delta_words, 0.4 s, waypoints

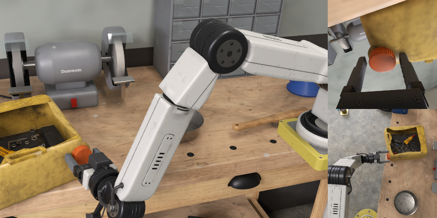R -152 558 771, -56 0 83, -82 -13 -55, 55. Camera 1511, 2 49 87, 100 -4 0

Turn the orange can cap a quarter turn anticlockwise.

R right 4 down 1 near 7 tipaway 0 open 13
